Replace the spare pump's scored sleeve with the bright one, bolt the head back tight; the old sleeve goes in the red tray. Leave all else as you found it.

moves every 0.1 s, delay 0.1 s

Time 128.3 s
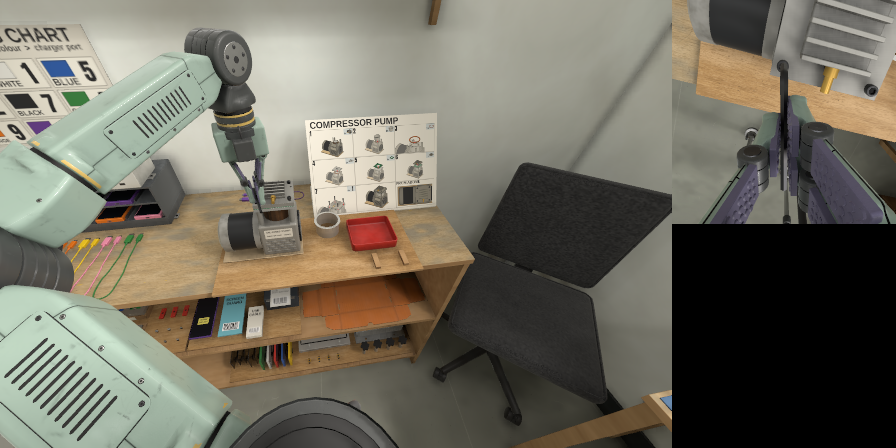C543 R451579362500600500600500510004e416547284 E489542

R481500500500558500500e497502495
R482501505500557500500e499501499
R483500508500558501500e501500502
R486500512500558501500e503499506
R489500514500558500500e505496507
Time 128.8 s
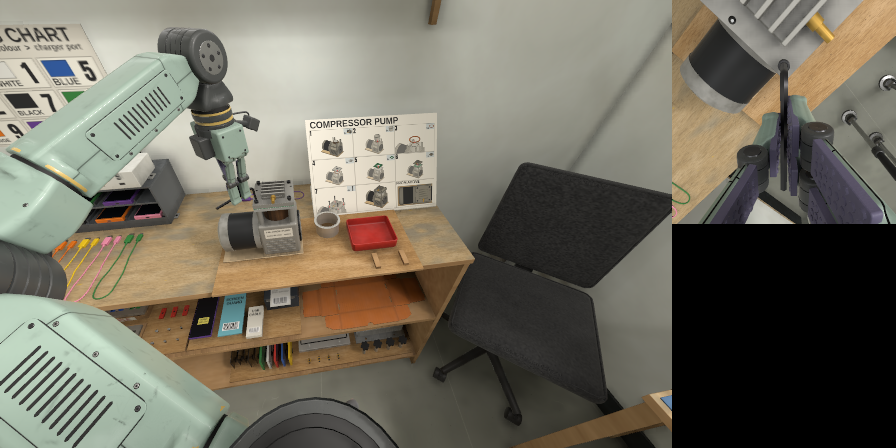C543 R442579366500600499557499418004e416548285 E489542

R492500516500557500500e506496509
R495500518501558500500e507501514
R500500518501557500500e507505517
R503500517501555500500e509497514
R503501511500536501500e507494507
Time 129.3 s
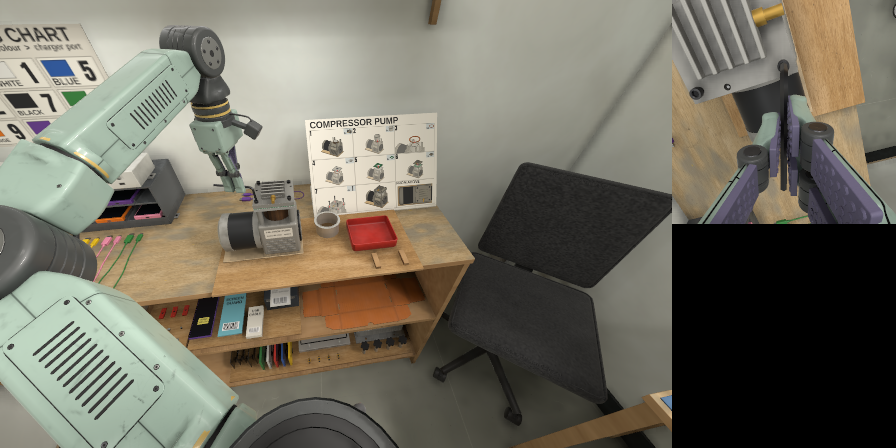C543 R441579375500600500460500408004e420547292 E489542

R501502504500513501500e502498502
R500505501e499501499
R500506500
R500504500
hold
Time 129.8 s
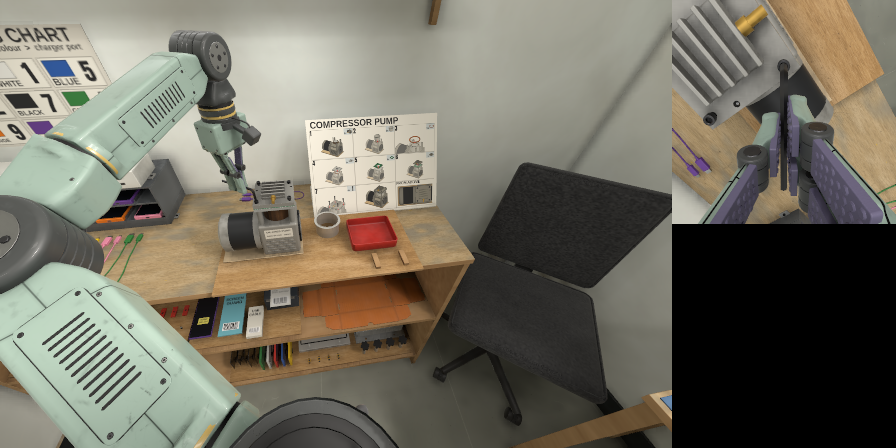C543 R441581376500600500455500410004e420547292 E489542

hold
R498501492500477500500
R497500485500453500500
R499500481500443500500
R503500481500443500500
R507500482499442500500
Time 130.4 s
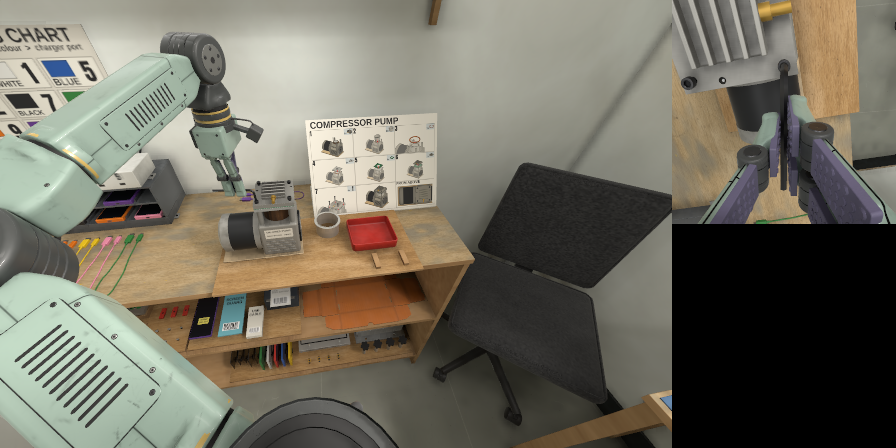C543 R440581368500600501530501405004e418543284 E489542

R511500484499442499500
R514500488499444499500
R516500491499444499500e503489492
R517500494499444499500e502496498
R518500498500446500500e500502503
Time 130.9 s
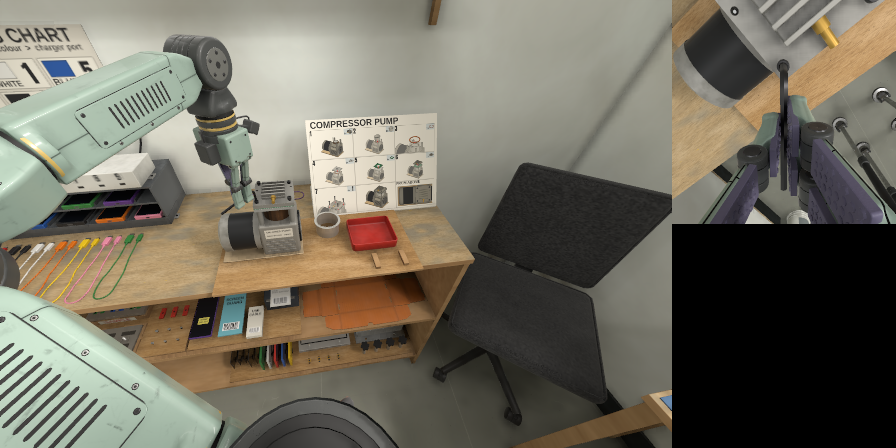C543 R447581362500600500595500469004e419536278 E489542

R518500502500444500500e500507509
R518500505500442499500e502505511
R516500509500442499500e503505514
R515500512500441500500e504506517
R512501515500442500500e505507518
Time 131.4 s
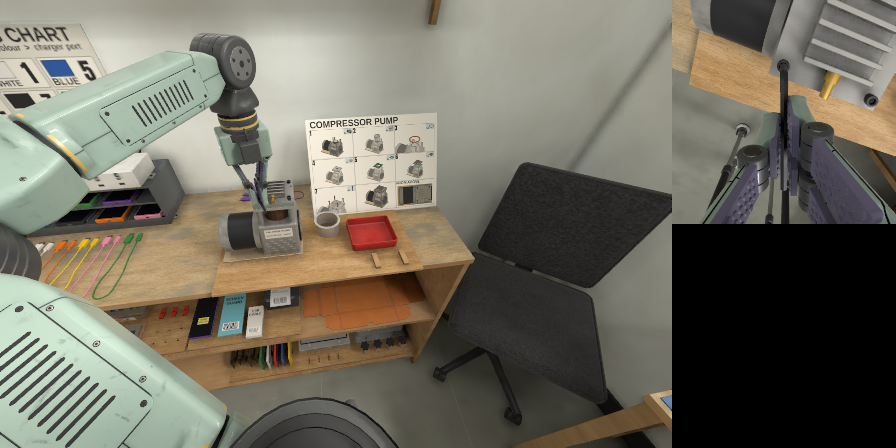C543 R456581364500600499574501567004e421538285 E489542

R509501517501442500500e507504516
R504500519501441500500e509499514
R500500519501443500500e507502513
R496500518501443500500e507499511
R493500517501444500500e509493507
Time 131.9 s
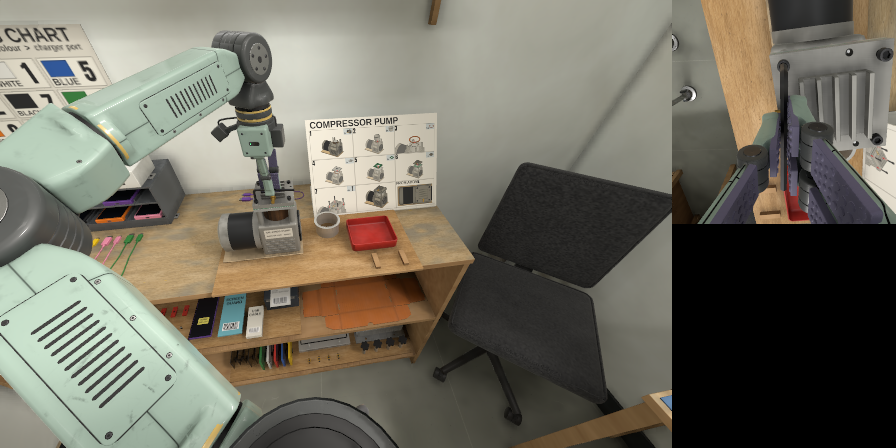C543 R458581375500600499465501594004e425539293 E489542

R494497511501464500500
R498494503501490501500
R503494494501521501500
R506497487500543500500
R506500483500555500500
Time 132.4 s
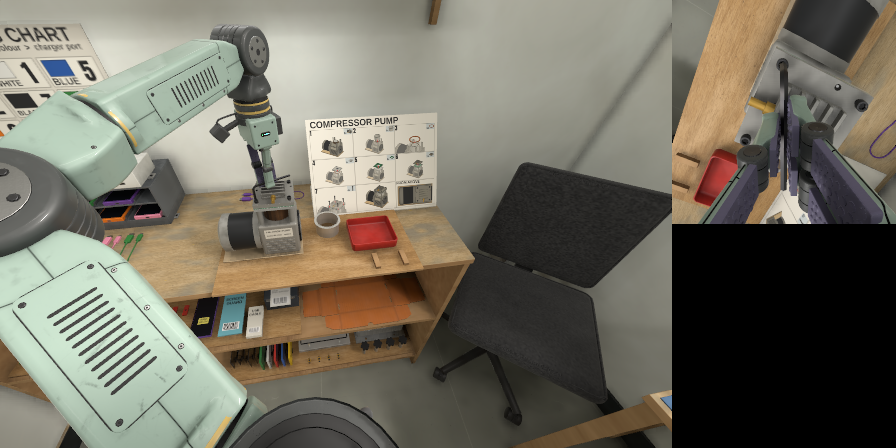C543 R458578376500600501456499590004e426538293 E489542

R503501481499557500500
R498500481499557500500
R494500482499557500500
R490500485500556500500
R488500487500557500500
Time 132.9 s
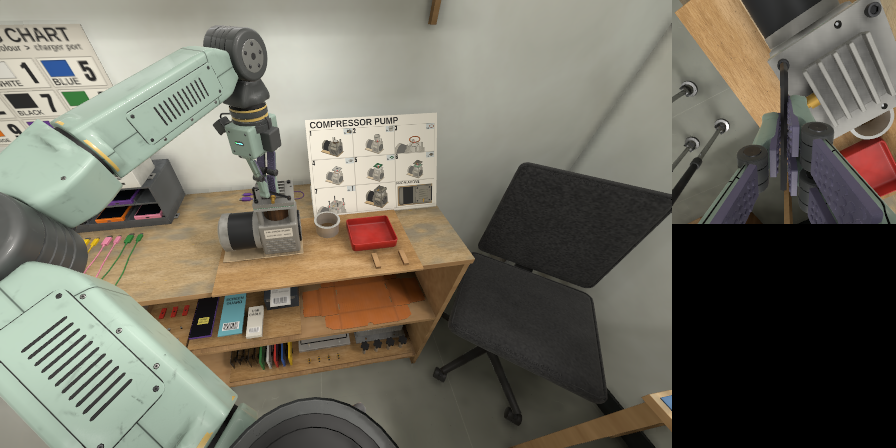C543 R457579366500600500557500582004e419545288 E489542

R485500489500558500500e492504488
R483500492499557500500e494500489
R482500496500557500500e495504494
R481501501500557500500e497502495
R482501505500556501500e499503500
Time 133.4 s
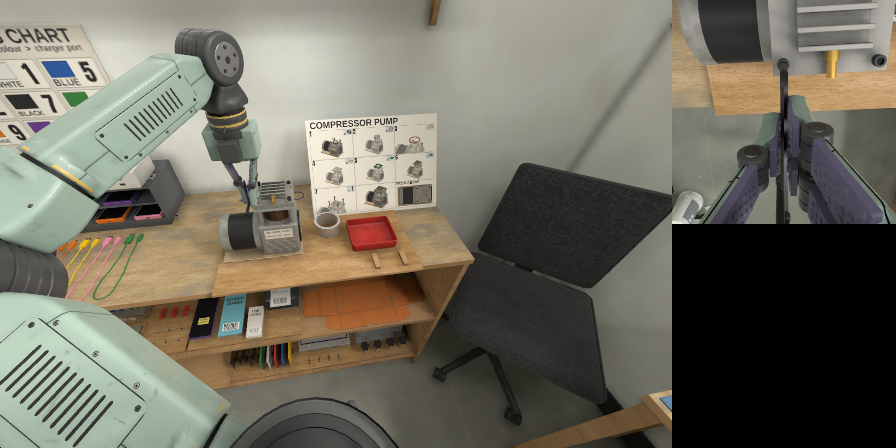C543 R447579362501600500598499480004e415548283 E489542

R484499508500557501500e501499501
R486500511500559500500e503499506
R489500514500557500500e505495506
R491500516501558500500e506497510
R495499518501557500500e506503513
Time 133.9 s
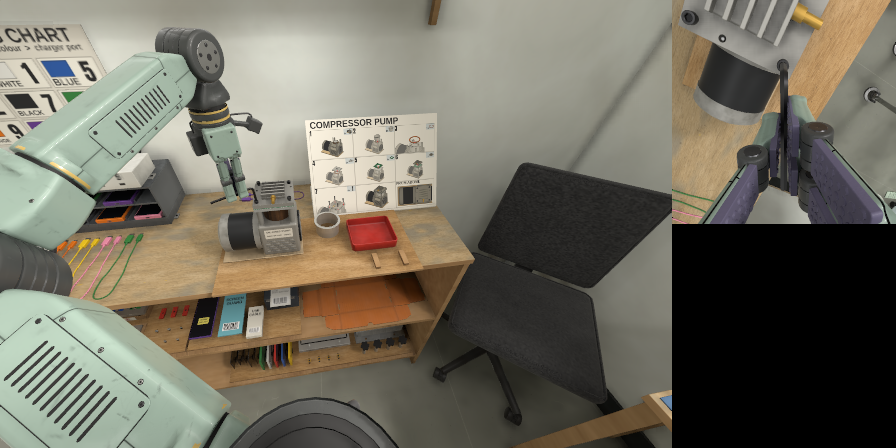C543 R440579369501600500529500404004e417547287 E489542

R499500518501556501500e508498514
R502501518500556501500e510497515
R503501512500539501500
R502503505
R500504500501503500500
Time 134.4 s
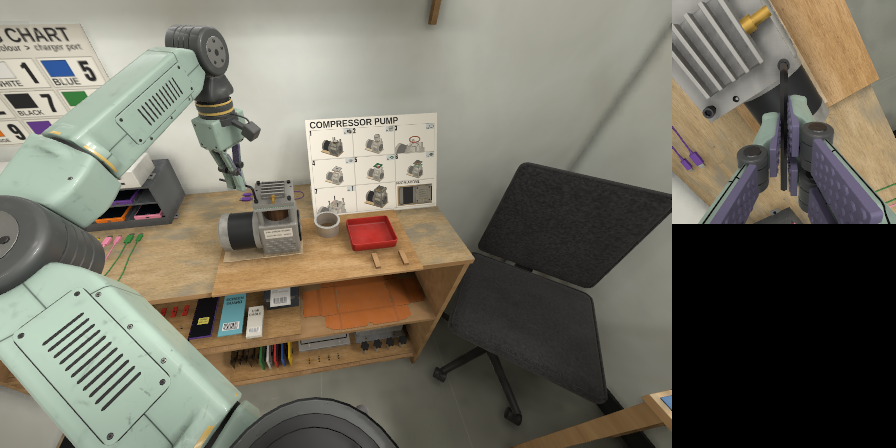C543 R441579376500600500456499410004e421547293 E489542

R500505499
R500504500
hold
hold
R498501493500476500500
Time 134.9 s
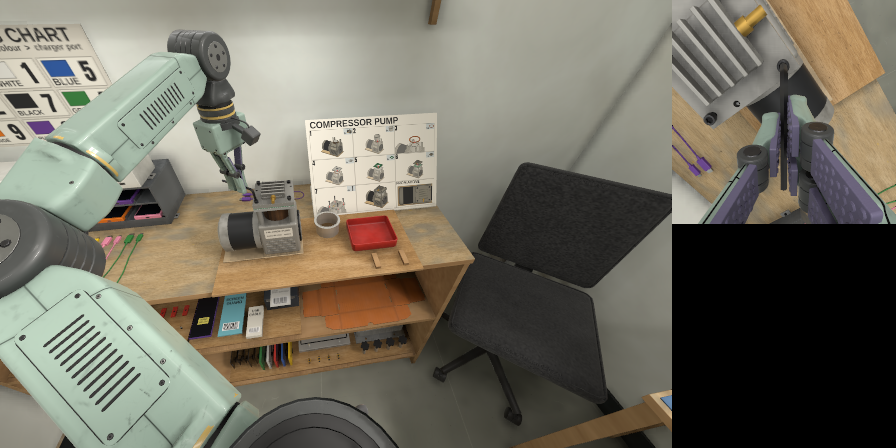C543 R441580375500600500458500409004e420548292 E489542

R497500485500452500500
R499500481500442500500
R503500481499443500500
R507500482499442499500
R511500484499443499500
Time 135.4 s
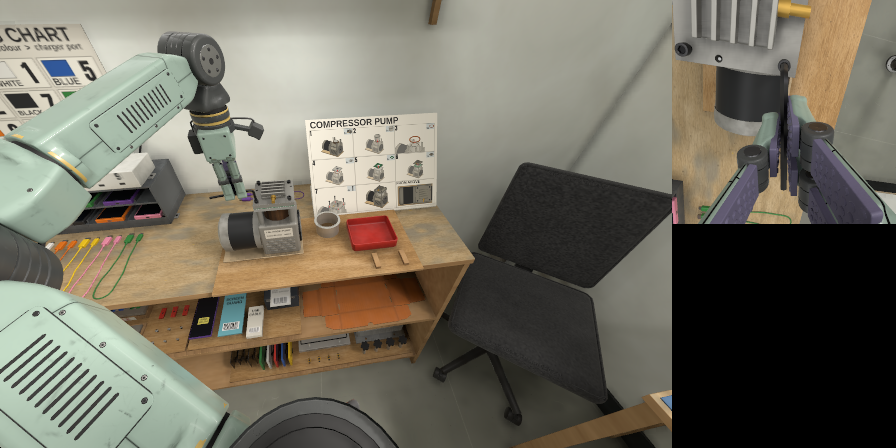C543 R442580366500600501559501419004e417542282 E489542

R514500487499443499500
R516500490499442499500
R518500494500442499500e504489496
R518500498500445500500e502498502
R518500502500444500500e501504508
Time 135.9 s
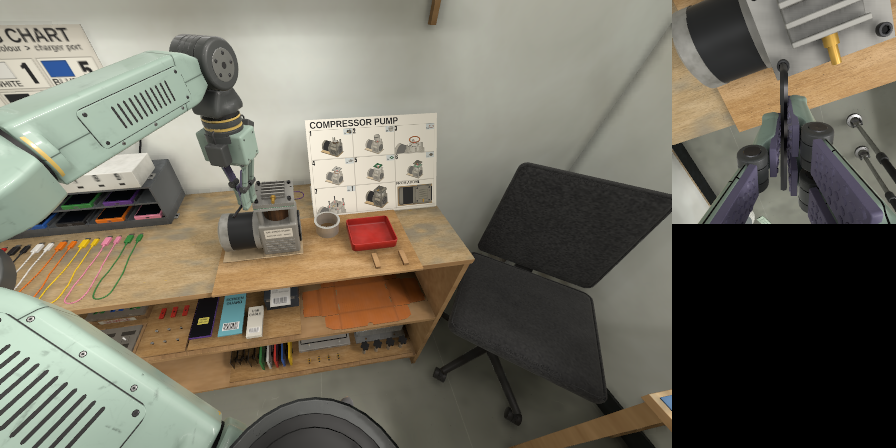C543 R450580362499600500600501500004e419536278 E489542

R518500506500442499500e501507513
R517500510500441499500e502509516
R514500513500442499500e503510518
R511500515500442500500e507503516
R508500517501443500500e507503516
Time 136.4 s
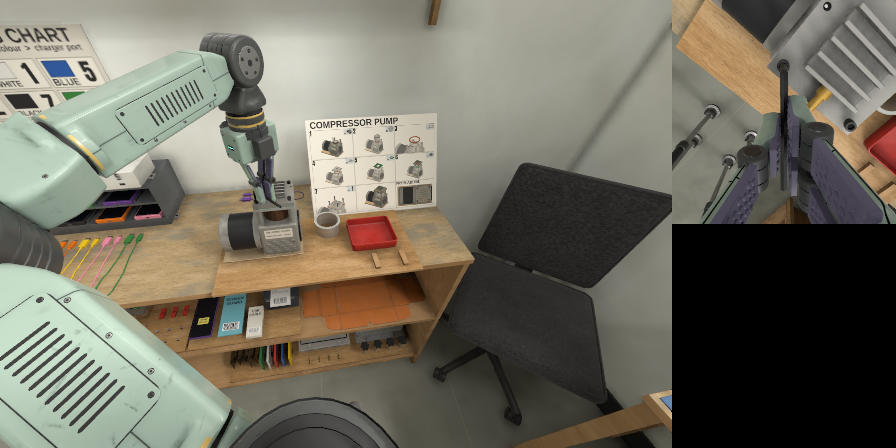C543 R458580367500600499547501588004e422539287 E489542

R504501519501442500500e508501514
R500500519501443500500e509496512
R496500518501442500500e507501512
R493500517501445500500e506500509
R494497510501467500500e505497505
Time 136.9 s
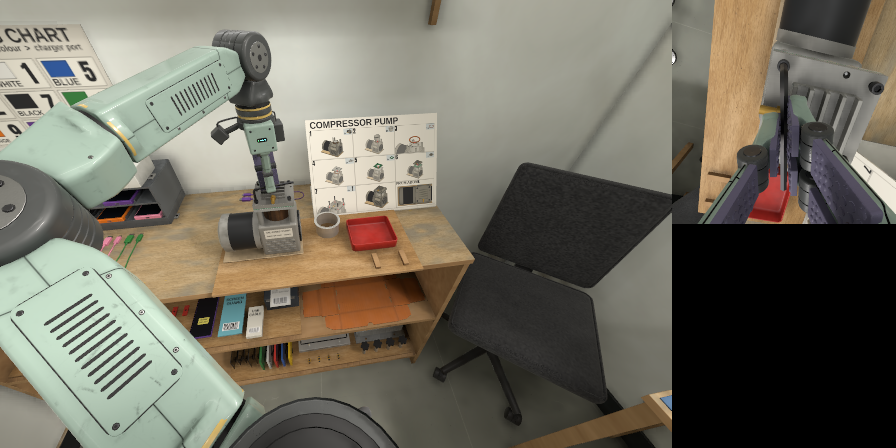C543 R457580377501600500447501585004e426539294 E489542

R499494502501492500500
R504494493501523501500
R506497486500545501500
R505500482500556500500
R502501482499557500500
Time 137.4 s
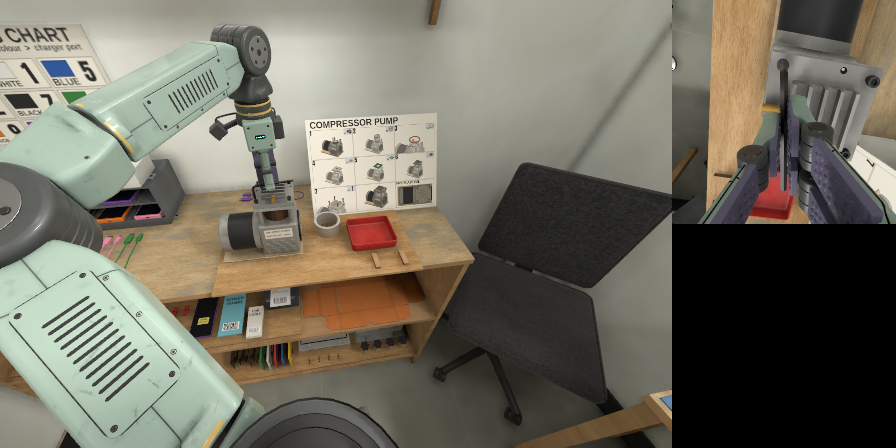C543 R459579372500600501499499600004e424540292 E489542

R497500482499557500500
R494500482500557500500
R490500484500557500500
R487500487499557500500e492503488
R485501490499558500500e494501489
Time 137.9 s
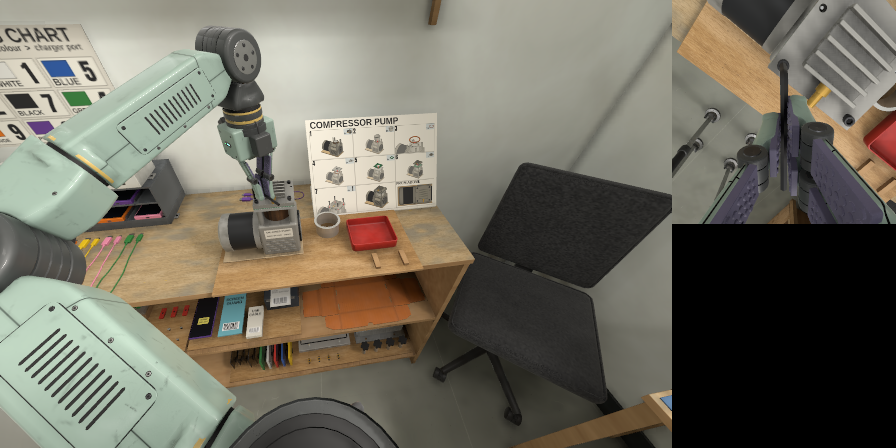C543 R455579364500600500581499559004e418547287 E489542

R483500492500558500500e495497487
R482500497500558500500e495502491
R481499501500557501500e496508498
R482501505500557501500e499503500
R484501508500557500500e501499501
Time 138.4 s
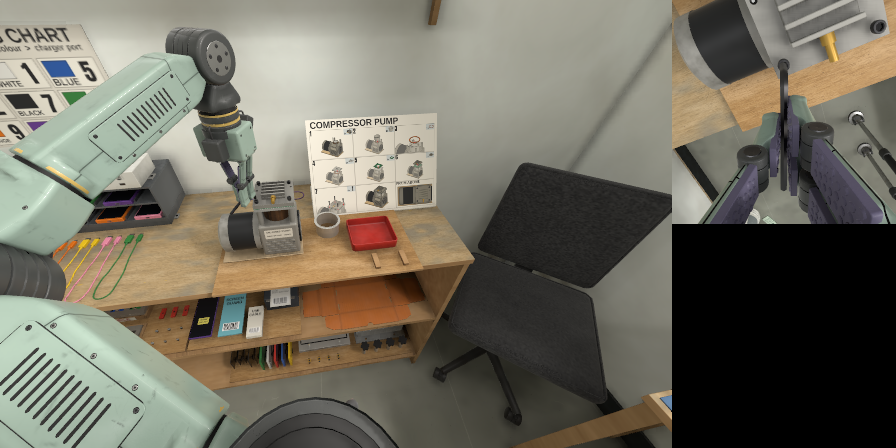C543 R445579363500600500585500448004e415548283 E489542

R486499512500558500500e504494503
R488500514500557500500e504500508
R492500516501557500500e506498511
R496501518501556500500e507498512
R500499518501557501500e508502516
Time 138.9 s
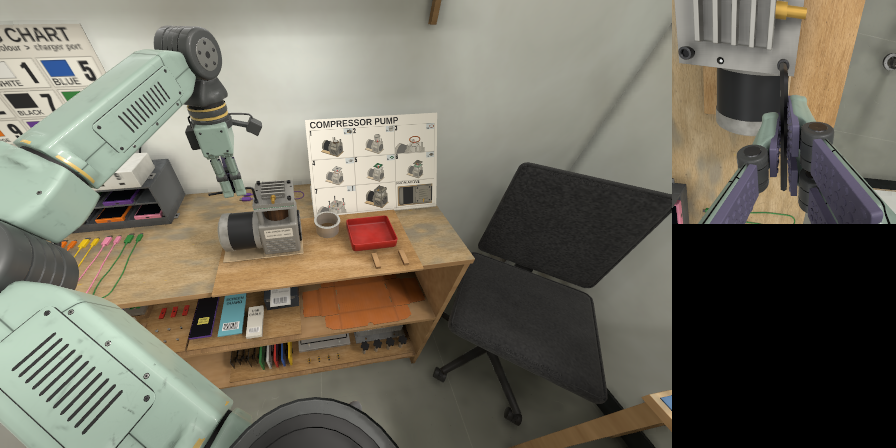C543 R440579372501600500497500400004e418547288 E489542

R502500518501556501500e507507518
R502502512500537500500
R501503504500513500500
R501504500
R500505500
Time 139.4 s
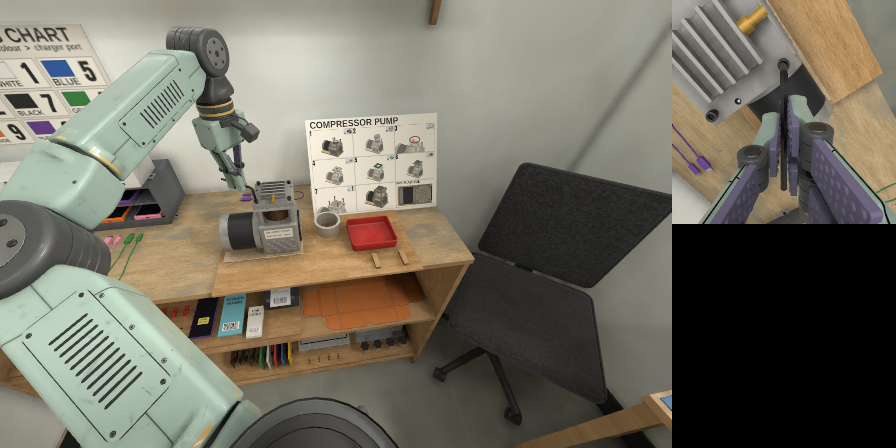C543 R441580376500600500455500411004e420549293 E489542

R500504500500500500500
hold
hold
R498501493500476500500
R497500485500453500500
R499500480500442500500
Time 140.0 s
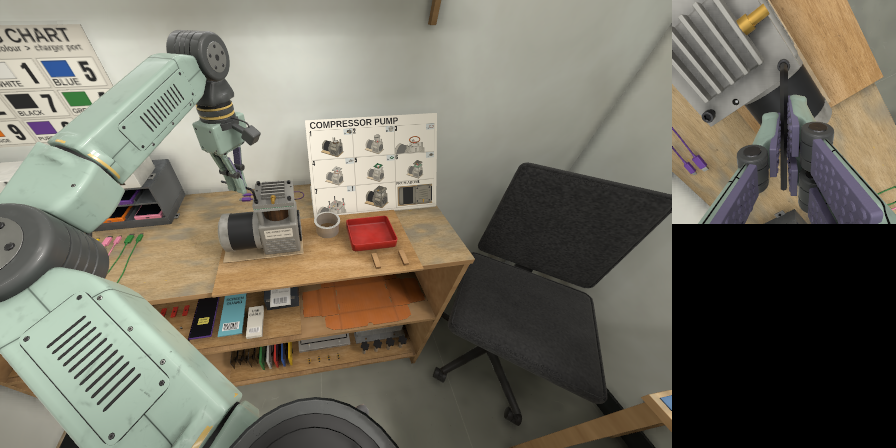C543 R440580373500600501487501401004e418548290 E489542

R503500481499442500500
R508500482499442500500
R511500484499443500500
R514500487499443499500
R516500490499442499500
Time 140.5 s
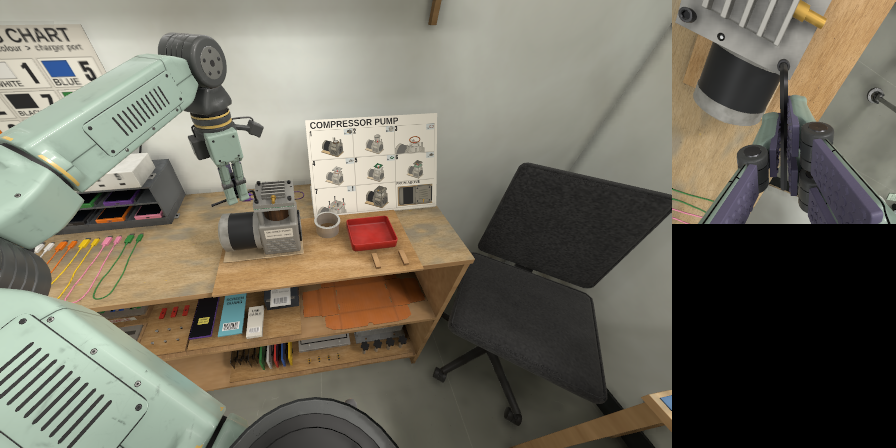C543 R443580364499600500574501433004e417541280 E489542

R518500494499443499500
R518500498500445499500e504493501
R518500502500444500500e501505508
R518500506500443500500e502505511
R516500510500442499500e503506514
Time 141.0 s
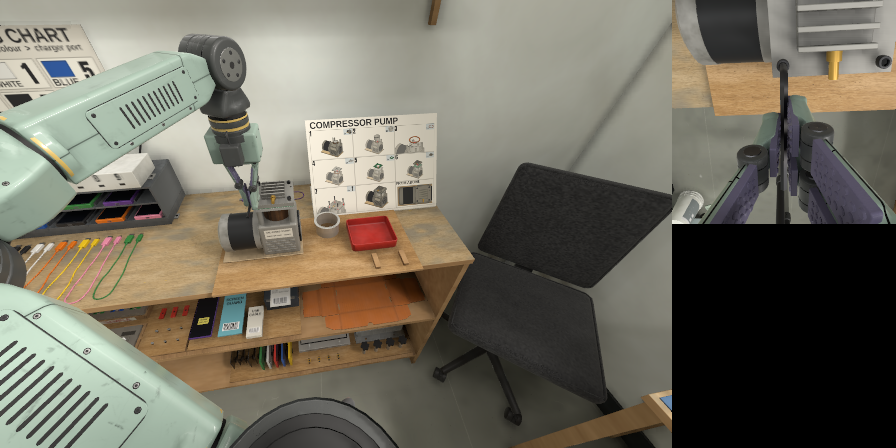C543 R454580363499600499591501542004e420537282 E489542

R514500513501442499500e504506516
R511500515501442500500e505506517
R508501517500442500500e508502516
R504500519500442500500e509499514
R500500519500442500500e508502514
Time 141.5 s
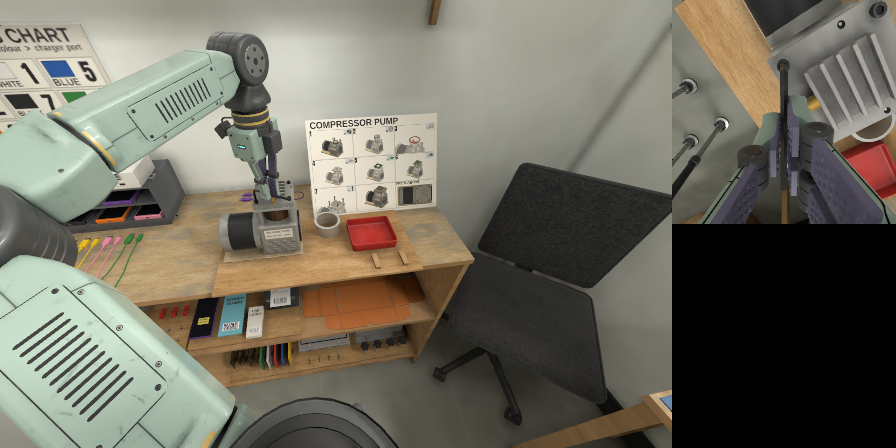C543 R459580370500600499516501599004e424538291 E489542

R495500518501442501500e507499510
R493500516501445501500
R494497510501467501500
R499494502501493500500
R503494493501523500500
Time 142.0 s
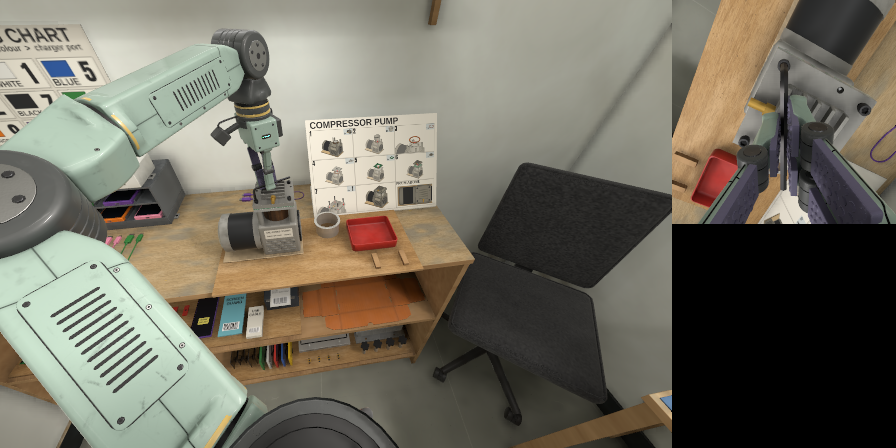C543 R457579377501600500440500580004e427537294 E489542

R506498486500545500500
R505500483500555500500
R502500482500557500500
R498500481500558500500
R494500482499557500500e489511490
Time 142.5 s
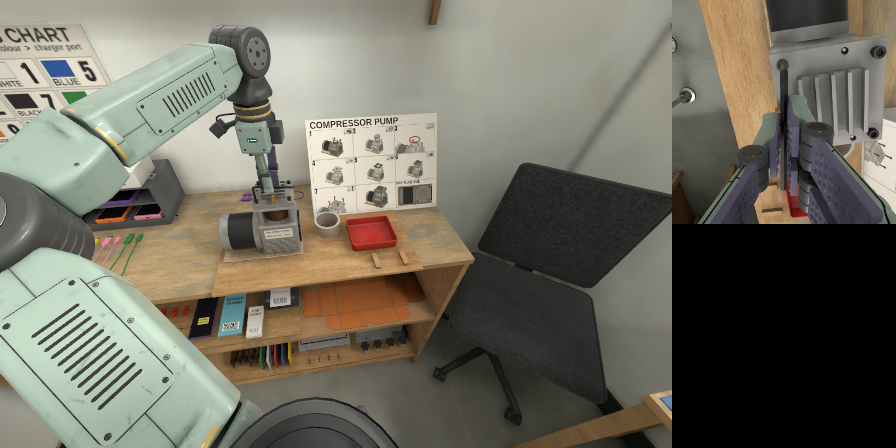C543 R459579369500600501530499595004e421542290 E489542

R490500484499557500500e489512491
R487500486500558500500e488516491
R485500490500557500500e492506489
R483500493500558500500e494504491
R482499497500558500500e495505494
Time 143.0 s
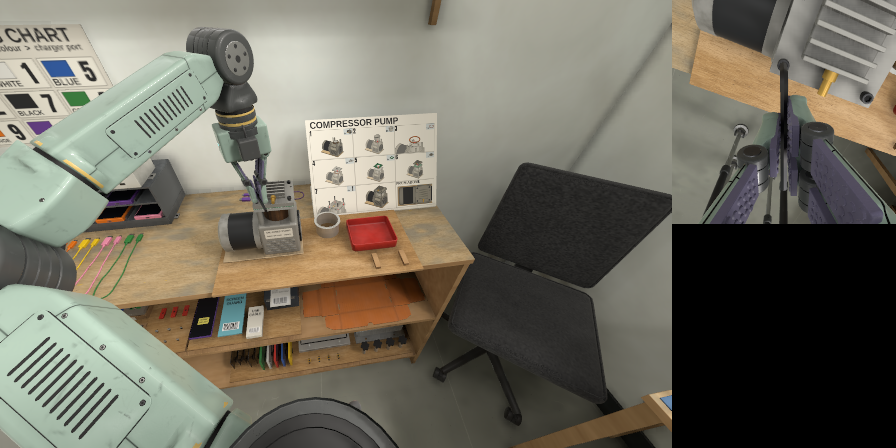C543 R451578362501600500598499520004e416547284 E489542

R481501501500557501500e497502495
R482501505500557501500e499503500
R484500508500557500500e501499501
R486500512500558500500e503499505
R488500515500557500500e506494507
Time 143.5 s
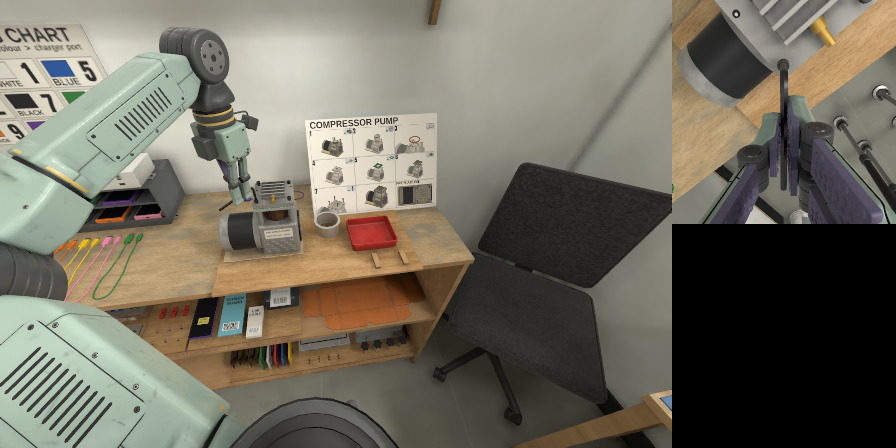C543 R443578364500600500573499431004e416548284 E489542

R492500517500557500500e506499511
R495499518501558500500e506502514
R500500518501558500500e508498513
R503501517501555501500e509498514
R503501511501535501500e505502510
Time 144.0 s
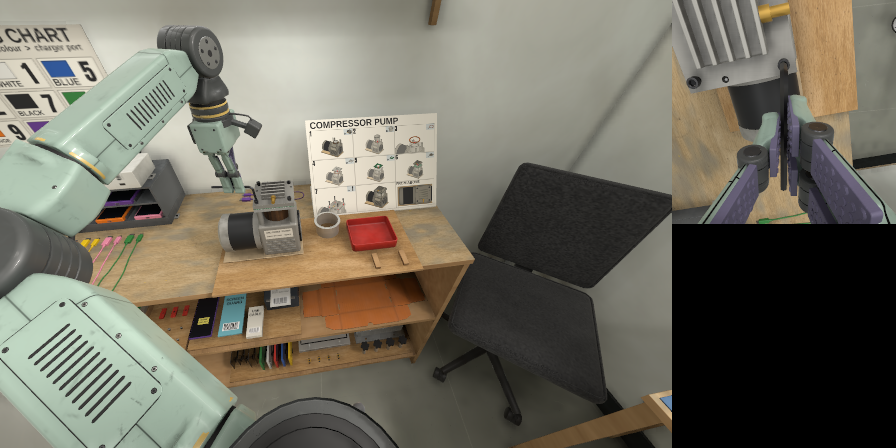C543 R440579374501600499476500403004e420547292 E489542

R501503505500515500500e501504503
R499504501
R500505500
R500504500
hold
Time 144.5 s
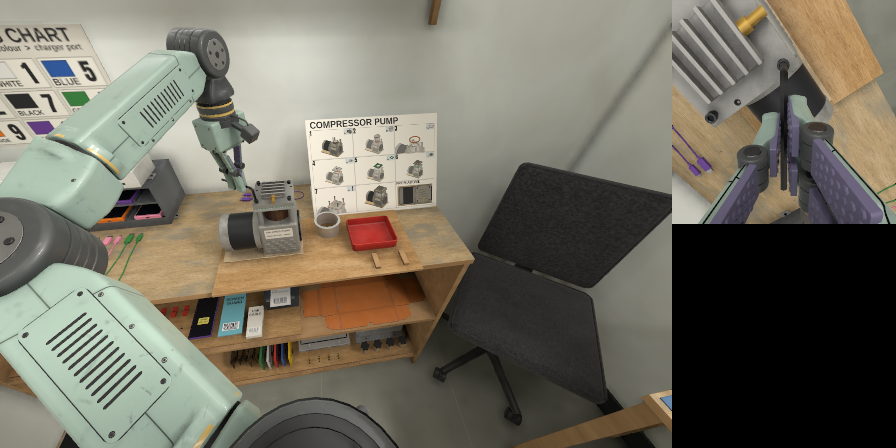C543 R441580376500600500455500411004e420548293 E489542

hold
R498500492500476501500
R497500484500452501500
R500500481501443500500
R503500481500442499500
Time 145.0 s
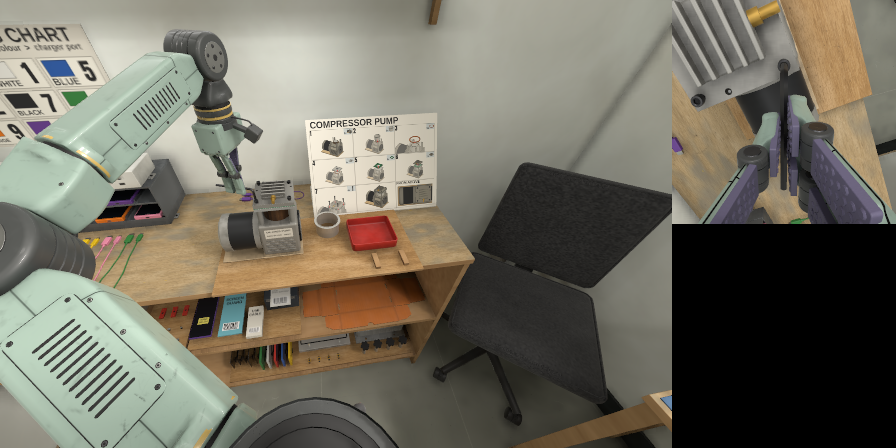C543 R440580370499600501510501401004e418546286 E489542

R507500483499443499500
R511500484499442499500
R514500487499443499500
R516500491499443499500
R518500495499444500500e505489497
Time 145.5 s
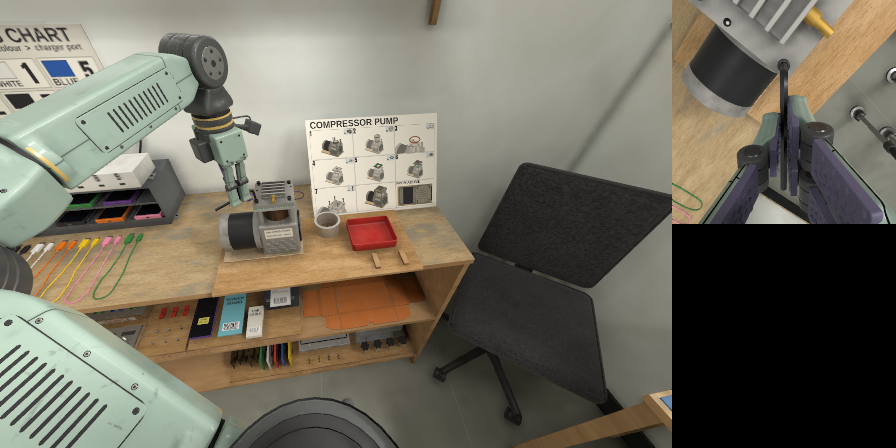C543 R446580363500600500592500461004e419536278 E489542

R518500498500445500500e503497502
R518500502500444499500e501503507
R518500506500443499500e501507512
R517500510500441500500e502509517
R514500513501442500500e503510518
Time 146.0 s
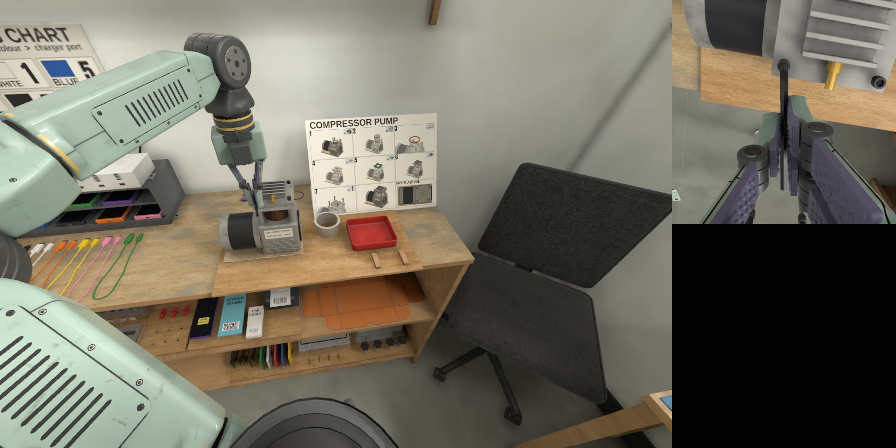C543 R455580363500600499585501552004e420537283 E489542

R511500515501443500500e506503515
R508500518501442500500e507503516
R504500519500441500500e509500515
R500500519501442500500e510496512
R495500518501443500500e507501511
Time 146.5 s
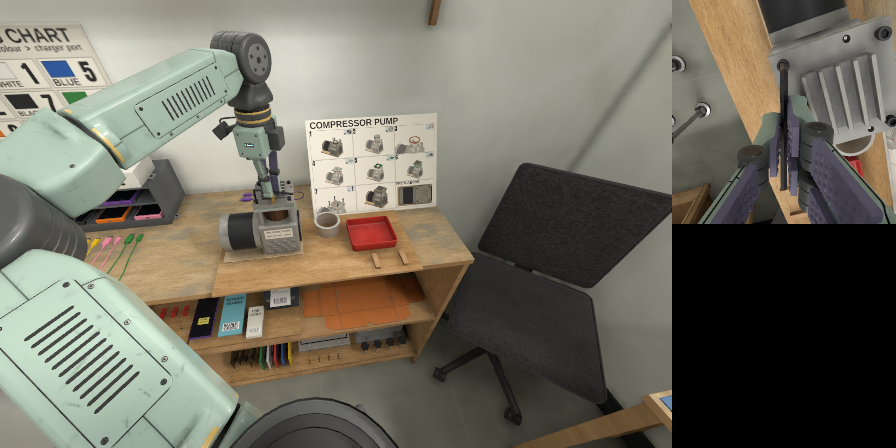C543 R459580373500600499484501599004e425538292 E489542

R493500517501445500500e506501510
R494497510501466501500
R499494502501493501500
R504494493501523500500
R506498486500545500500
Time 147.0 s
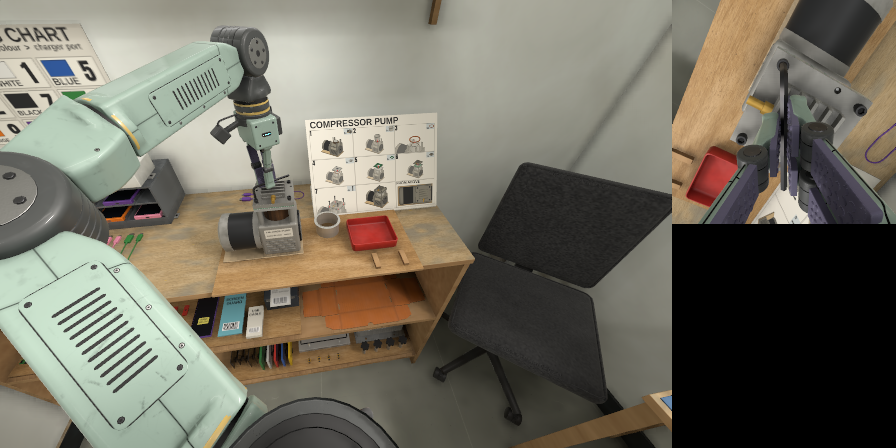C543 R457578377500600500443500582004e426538294 E489542

R504500482500555500500
R502500482500557500500
R498500482499557500500
R494500482499558500500
R490500484499558500500
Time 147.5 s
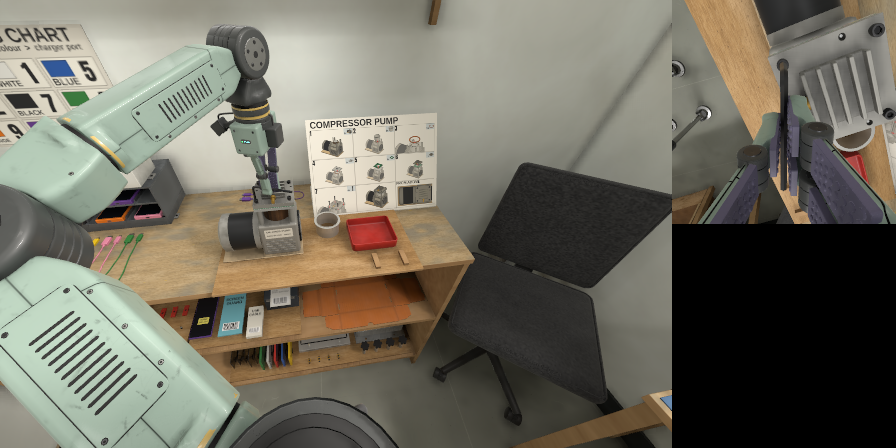C543 R458578368500600500540500592004e420545289 E489542

R487500486500558500500e491504487
R485501490500557500500e493501487
R483500493500557500500e495497487
R482500497500557500500e495503492
R481500500500557501500e495509497
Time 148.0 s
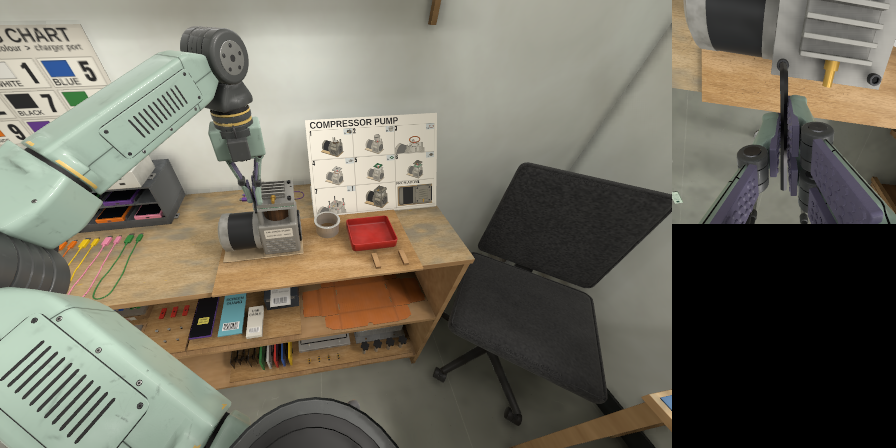C543 R449578362500600500600500499004e416547283 E489542

R482501505500557500500e499503500
R484500509500558500500e502497502
R486499512500557501500e504494503
R488500514501557501500e504500509
R492500516501557500500e506498512
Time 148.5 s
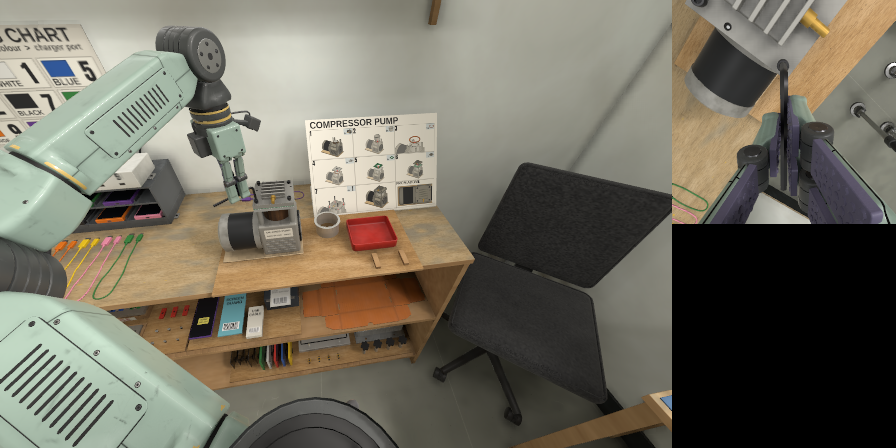C543 R442578366500600500557500418004e417547285 E489542

R495500518500557500500e508498513
R500500518500557501500e508502516
R503500518501556500500e507507518
R503502512501536500500
R501503504500514500500
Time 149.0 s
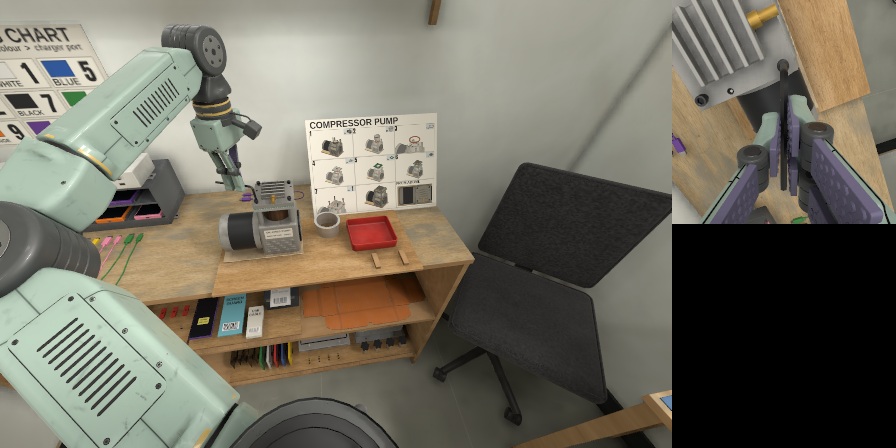C543 R440578375500600500460500408004e420549293 E489542

R500504500
R500505500
R500504500
hold
hold
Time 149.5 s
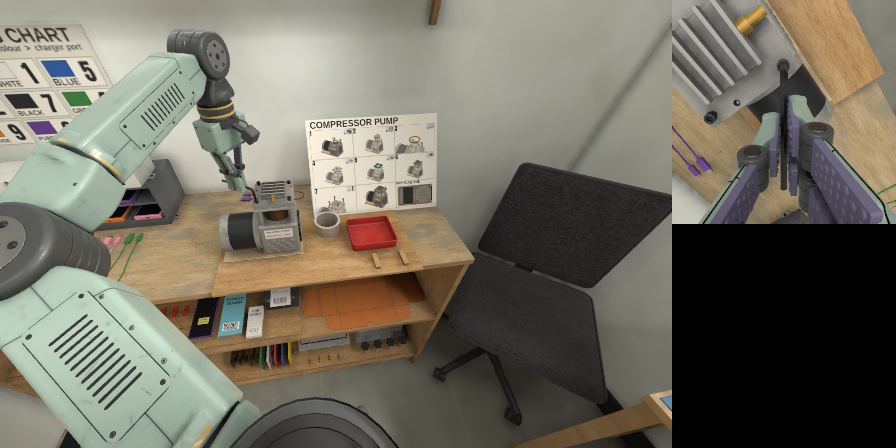C543 R441580376501600500455500411004e420550293 E489542

R498500493500479501500
R497500486500457501500
R499500483500448500500
R502500483499448499500
R506500484499448499500
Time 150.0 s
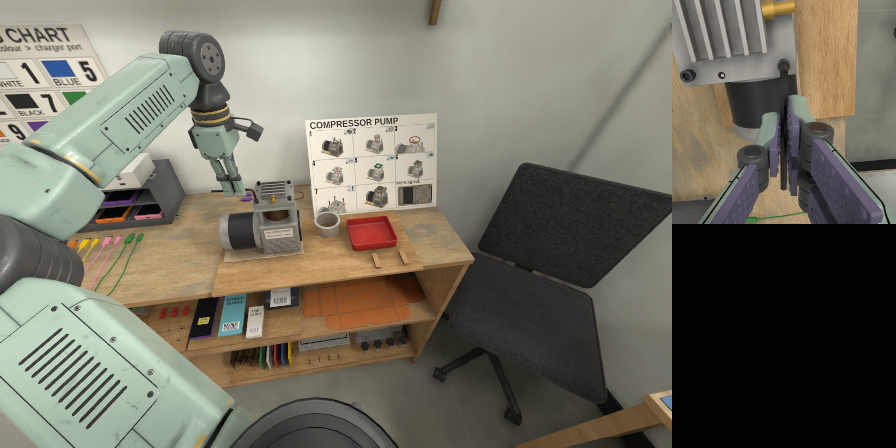C543 R440580368500600500533500406004e417546286 E489542

R509500485499449500500
R511500487499448500500
R514500489500447500500
R516500492500447499500e503488492
R517500495500447499500e502495498
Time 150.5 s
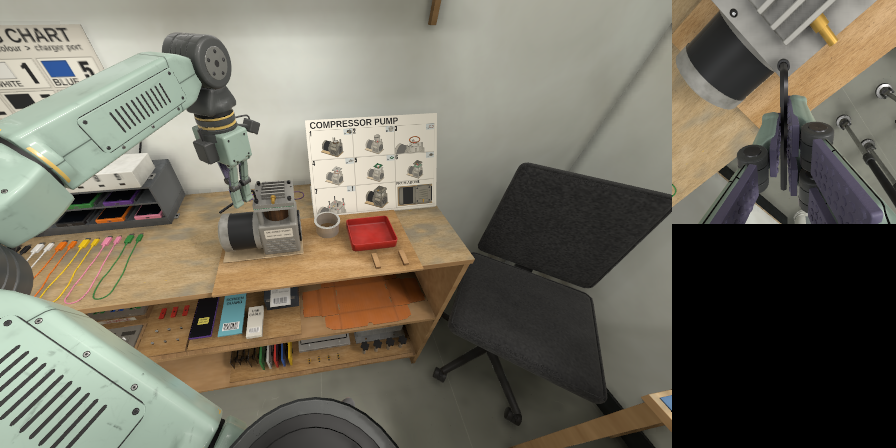C543 R447580362500600500597500475004e418538279 E489542

R517500499500447499500e500503505
R516500501500453500500e502500506
R509497501500472500500e503497503
R501493501500497499500
R493492502500524499500
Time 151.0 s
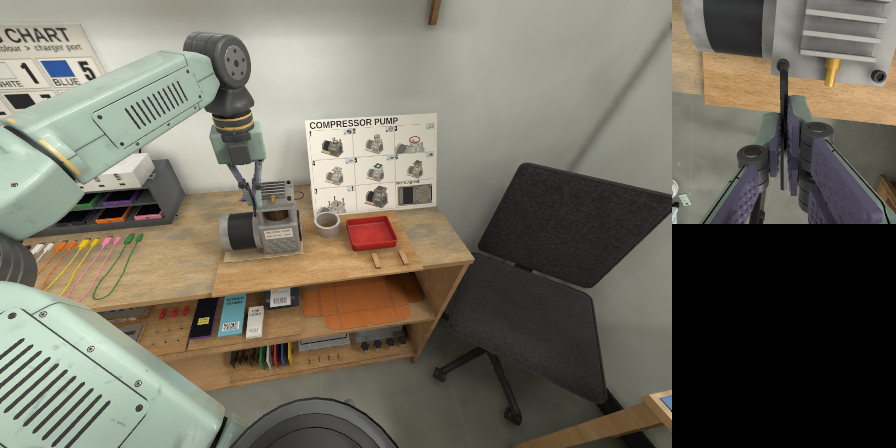C543 R452579362500600500597500524004e419538281 E489542

R488494504500544500500
R486495507500552500500e498510506
R487494511500555500500e501508510
R491495518501555500500
R495498525501555500500
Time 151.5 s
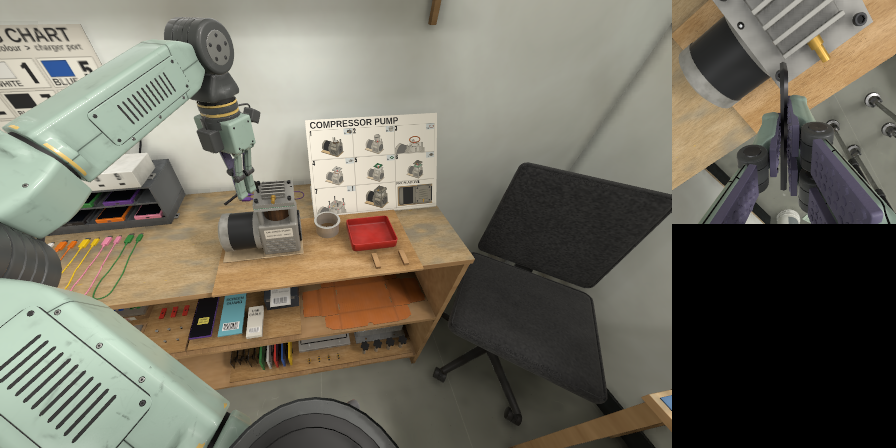C543 R446575367501600500578499438004e419544286 E489542

R500500530500555501500
R504500533501554501500
R507500535501555501500
R510501535501554500500e524498529
R513500533501554500500e526493526
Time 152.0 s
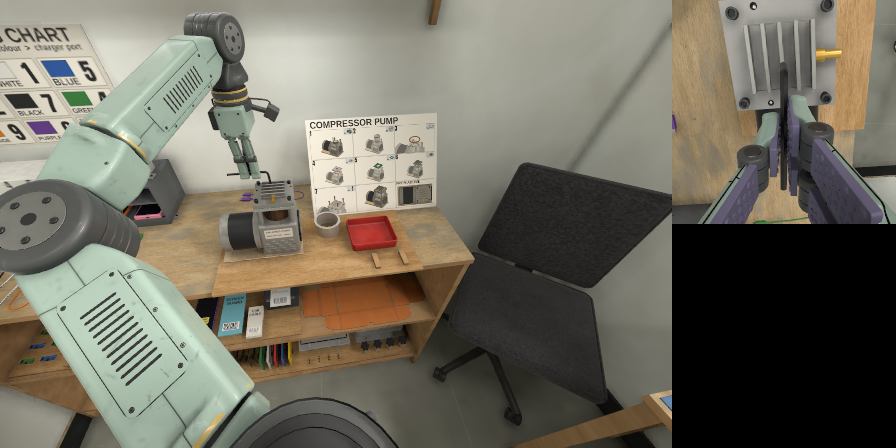C543 R448575385501600499489499401004e428547303 E489542

R515499532501555501500
R518500529502555501500
R521501526501555500500
R520502519501554500500
R518503512501551500500
